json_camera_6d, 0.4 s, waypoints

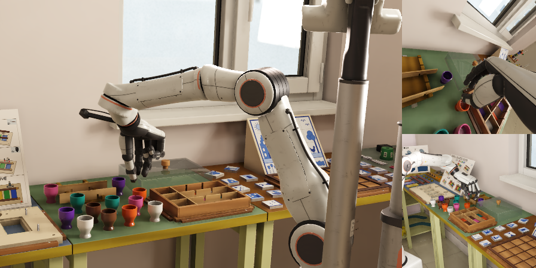R -186 112 1791, 0 95 32, 37 -30 88, 25, tips 21 43 177, 33 90 178, 9 90 178, -14 57 94, -31 56 84. Base. Camera 1382, 4 -97 -22
{"arm": {"position": [-0.186, 0.112, 1.791], "rotation": [-0.930, -0.120, 0.347, 0.367, -0.301, 0.880], "gripper": 0.025, "thumb": [0.021, 0.043, 0.177], "index": [0.033, 0.090, 0.178], "middle": [0.009, 0.090, 0.178], "ring": [-0.014, 0.057, 0.094], "little": [-0.031, 0.056, 0.084]}, "base": [0.000, 0.000, 0.000]}

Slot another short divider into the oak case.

{"arm": {"position": [-0.281, 0.104, 1.815], "rotation": [-0.995, -0.025, -0.101, -0.086, -0.351, 0.932], "gripper": 0.025, "thumb": [0.021, 0.043, 0.177], "index": [0.033, 0.090, 0.178], "middle": [0.009, 0.090, 0.178], "ring": [-0.014, 0.057, 0.093], "little": [-0.031, 0.056, 0.084]}, "base": [0.000, 0.000, 0.000]}
